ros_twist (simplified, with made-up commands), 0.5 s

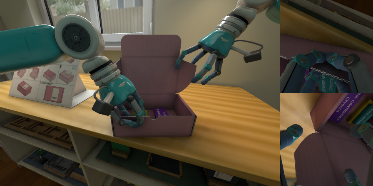R 504 -168 158, 16 45 -88, 16 87 48, 86, tips 0 -50 123, 49 0 123, 0 49 123, -50 0 123. L 391 9 58, 0 -45 -89, -72 62 -32, 7, tips 0 8 124, 9 0 124, 0 -12 123, -11 0 124. Base. Head 0 24. Camera 170 0 237, 91 0 -41, 0 -100 0

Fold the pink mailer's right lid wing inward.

right_twist: {linear: {x: -0.023, y: 0.023, z: -0.009}, angular: {x: 0.01, y: 0.18, z: -0.67}}
right_gripper: {position: 0.086}
right_thumb: {thumb_x: 0.000, thumb_y: 0.000, thumb_z: 0.000}
right_index: {index_x: 0.000, index_y: 0.000, index_z: 0.000}
right_middle: {middle_x: 0.000, middle_y: 0.000, middle_z: 0.000}
right_ring: {ring_x: 0.000, ring_y: 0.000, ring_z: 0.000}
left_twist: {linear: {x: 0.000, y: -0.001, z: -0.026}, angular: {x: 0.00, y: 0.00, z: 0.00}}
left_gripper: {position: 0.000}
left_thumb: {thumb_x: 0.000, thumb_y: -0.061, thumb_z: -0.052}
left_index: {index_x: -0.077, index_y: 0.000, index_z: -0.083}
left_middle: {middle_x: 0.000, middle_y: 0.073, middle_z: -0.076}
left_ring: {ring_x: 0.080, ring_y: 0.000, ring_z: -0.079}
cmd_vel: {linear: {x: 0.000, y: 0.000}, angular: {z: 0.000}}
head: {pan: 0.00, tilt: 0.00}
